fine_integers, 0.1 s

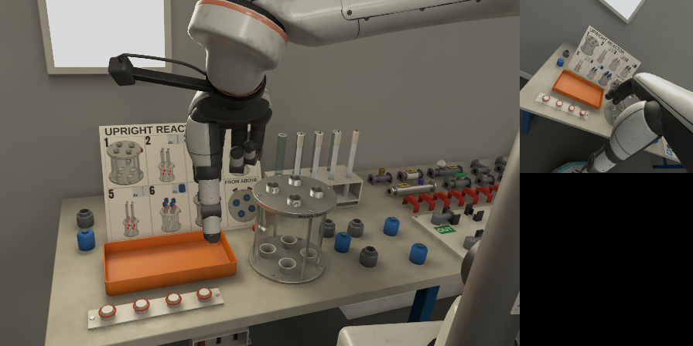R 214 403 348, 0 0 -100, 100 0 0, 136, tips 21 -16 175, 34 148 177, 9 149 178, -14 57 95, -30 55 85. Base. Camera -326 430 642, 89 -16 -42, -14 -99 7
21375,40293,34832,22203,22195,15,13630,2133,-1584,17517,3392,14821,17707,875,14912,17796,-1366,5659,9479,-3025,5519,8495,0,0,0

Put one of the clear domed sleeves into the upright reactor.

21435,40333,34818,22212,22210,-10,13630,2119,-1548,17527,3401,14830,17704,883,14914,17796,-1372,5741,9394,-3009,5528,8505,4081,2931,12
